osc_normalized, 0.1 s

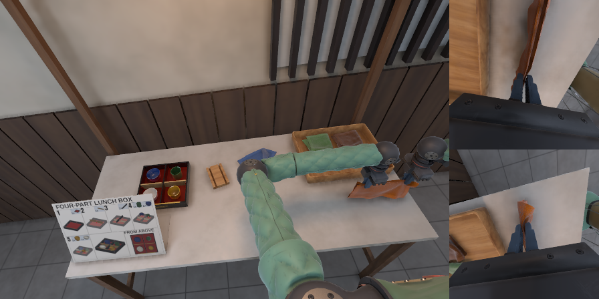R 607 -373 932, 0 0 -100, -100 0 0, 7. L 607 -203 933, 0 0 -100, -100 -1 0, 7. Base. Camera 46 353 1878, 67 4 -74, -6 -99 -10

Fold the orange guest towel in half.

[0.068, 0.002, 0.006, 0.000, 0.000, 0.000, 0.87, 0.068, -0.001, 0.008, 0.000, 0.000, 0.000, 0.87, 0.000, 0.000, 0.000]
